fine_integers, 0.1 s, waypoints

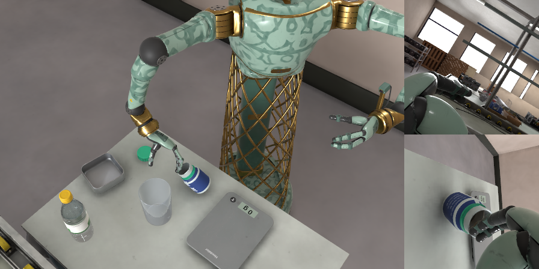R 312 -374 92, 48 -16 -87, 31 95 0, 72, tips 13 -3 104, 18 81 106, 3 82 105. L 415 65 330, -23 -97 -10, -95 25 -21, 81, tips 13 10 103, 18 -89 104, 3 -89 105. Camera 1086 -331 1182, -63 6 -78, 10 99 -1
31215,-37403,9158,4161,25875,-1132,7181,1271,-293,10437,1758,8141,10562,349,8155,10519,41545,6466,33044,9639,-15297,11468,8060,1267,1025,10334,1784,-8896,10429,342,-8945,10527

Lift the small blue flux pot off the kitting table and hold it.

31219,-37398,9200,4132,25915,-1214,7194,1284,-240,10448,1770,8141,10562,346,8079,10521,41544,6480,33077,9632,-15298,11478,8060,1267,1025,10334,1784,-8896,10429,342,-8945,10527
